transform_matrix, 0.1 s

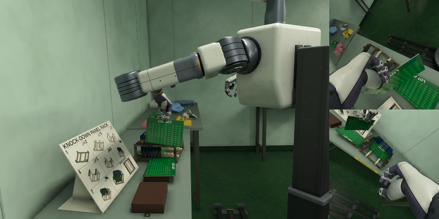R 480 -299 1174, 0 0 -100, 64 76 0, 11, tips 15 34 124, 23 60 125, 6 60 125, -10 40 66, -22 39 59. L 531 168 1091, -7 17 -98, -37 91 18, 0, tips 15 -40 124, 23 -52 125, 7 -51 125, -11 -42 56, -22 -42 51. Base. Camera -450 847 1336, 81 -56 -16, -58 -82 -5
right matrix: -0.765 0.644 -0.001 0.480 0.644 0.765 0.000 -0.299 0.001 0.000 -1.000 1.174; gripper: 0.011; thumb: 0.015 0.034 0.124; index: 0.023 0.060 0.125; middle: 0.006 0.060 0.125; ring: -0.010 0.040 0.066; little: -0.022 0.039 0.059
left matrix: -0.928 -0.366 -0.068 0.531 -0.373 0.912 0.169 0.168 0.000 0.182 -0.983 1.091; gripper: 0.000; thumb: 0.015 -0.040 0.124; index: 0.023 -0.052 0.125; middle: 0.007 -0.051 0.125; ring: -0.011 -0.042 0.056; little: -0.022 -0.042 0.051
base: 0.000 0.000 0.000

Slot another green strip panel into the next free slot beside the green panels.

right matrix: -0.765 0.644 -0.001 0.480 0.644 0.765 0.001 -0.300 0.001 0.000 -1.000 1.174; gripper: 0.012; middle: 0.006 0.061 0.125; ring: -0.010 0.040 0.065; little: -0.021 0.039 0.060
left matrix: -0.740 -0.667 -0.090 0.556 -0.673 0.733 0.100 0.141 -0.001 0.134 -0.991 1.106; thumb: 0.017 -0.059 0.115; index: 0.021 -0.044 0.121; middle: 0.005 -0.042 0.119; ring: -0.011 -0.043 0.056
